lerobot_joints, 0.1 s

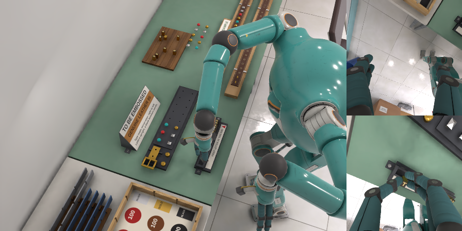R joints 143 5 -107 60 127 -73 156, 456 185 66, -1 -4 -100, 14 -99 4, 5, tips 0 -12 145, 12 9 146, -12 12 147. L joints -22 95 79 109 -72 115 -66, 330 480 234, 0 0 -100, 0 -100 0, 126, tips 0 75 145, 12 -74 147, -12 -74 147. Torso joints 367. Base. Camera 634 978 1394, -5 -60 -80, -100 9 0
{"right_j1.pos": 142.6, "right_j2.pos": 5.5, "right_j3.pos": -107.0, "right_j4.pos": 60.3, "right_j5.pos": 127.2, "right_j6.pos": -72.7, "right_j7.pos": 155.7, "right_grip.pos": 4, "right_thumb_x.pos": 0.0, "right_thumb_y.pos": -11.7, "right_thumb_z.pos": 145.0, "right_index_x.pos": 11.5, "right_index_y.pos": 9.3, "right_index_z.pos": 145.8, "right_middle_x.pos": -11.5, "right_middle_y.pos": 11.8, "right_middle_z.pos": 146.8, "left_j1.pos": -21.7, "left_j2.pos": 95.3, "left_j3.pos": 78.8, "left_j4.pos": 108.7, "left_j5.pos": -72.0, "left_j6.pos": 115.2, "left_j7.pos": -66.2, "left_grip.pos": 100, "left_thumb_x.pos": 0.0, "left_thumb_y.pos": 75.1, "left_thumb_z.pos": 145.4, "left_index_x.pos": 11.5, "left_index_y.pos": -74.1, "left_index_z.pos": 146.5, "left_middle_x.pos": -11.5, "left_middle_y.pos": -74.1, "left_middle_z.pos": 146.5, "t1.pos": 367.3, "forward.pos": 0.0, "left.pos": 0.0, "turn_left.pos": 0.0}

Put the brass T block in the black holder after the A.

{"right_j1.pos": 142.4, "right_j2.pos": 5.5, "right_j3.pos": -107.1, "right_j4.pos": 60.3, "right_j5.pos": 127.1, "right_j6.pos": -72.4, "right_j7.pos": 155.6, "right_grip.pos": 0, "right_thumb_x.pos": 0.0, "right_thumb_y.pos": -9.1, "right_thumb_z.pos": 144.1, "right_index_x.pos": 11.5, "right_index_y.pos": 9.2, "right_index_z.pos": 146.0, "right_middle_x.pos": -11.5, "right_middle_y.pos": 8.6, "right_middle_z.pos": 145.7, "left_j1.pos": -21.6, "left_j2.pos": 95.4, "left_j3.pos": 78.8, "left_j4.pos": 108.6, "left_j5.pos": -71.9, "left_j6.pos": 115.2, "left_j7.pos": -66.2, "left_grip.pos": 100, "left_thumb_x.pos": 0.0, "left_thumb_y.pos": 75.2, "left_thumb_z.pos": 145.4, "left_index_x.pos": 11.5, "left_index_y.pos": -74.1, "left_index_z.pos": 146.5, "left_middle_x.pos": -11.5, "left_middle_y.pos": -74.1, "left_middle_z.pos": 146.5, "t1.pos": 367.3, "forward.pos": 0.0, "left.pos": 0.0, "turn_left.pos": 0.0}
